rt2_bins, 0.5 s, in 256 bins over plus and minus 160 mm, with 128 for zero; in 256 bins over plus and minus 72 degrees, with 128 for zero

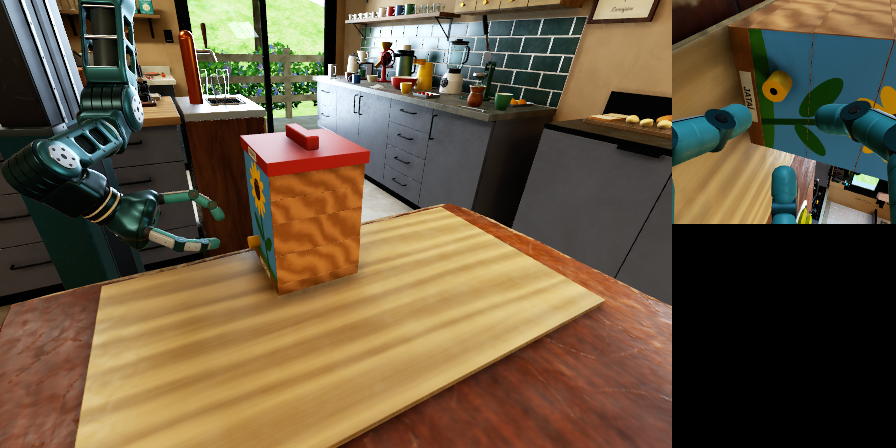R 256 -374 99, 93 2 -36, 33 -45 83, 49, tips 0 -33 152, 28 16 152, -29 17 153. Base. Camera 353 -915 400, 21 85 -48, 98 -22 3

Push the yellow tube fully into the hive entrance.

0 119 126 139 128 128 128 170 128 128 128 128 128 128 128 128 128 128 128 128
